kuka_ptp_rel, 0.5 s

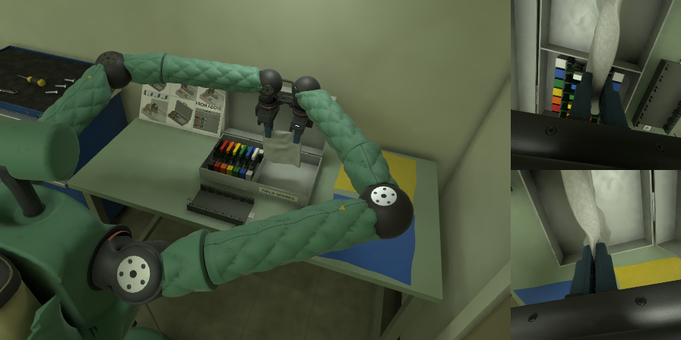R joints 130 63 -122 105 -73 85 127, 741 -435 1068, 7 5 -100, 100 0 7, 3. L joints 110 -4 -97 75 107 -84 -12, 741 -330 1067, 7 -4 -100, -100 0 -7, 10. Torso joints 564. Base. Camera -252 -603 1835, 70 22 -68, 33 -94 3

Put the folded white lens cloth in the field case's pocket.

R: PTP_REL {A1 -3.62, A2 -0.93, A3 0.46, A4 -6.30, A5 -2.43, A6 -3.30, A7 -5.19}
R: GRIP(0.0)
L: PTP_REL {A1 -1.93, A2 -5.43, A3 -1.60, A4 -10.57, A5 -2.35, A6 1.03, A7 -5.10}
L: GRIP(5.1)
SET_torso({t1 -0.8})
SET_base({forward 0.0, left 0.1, turn_left 0.05})
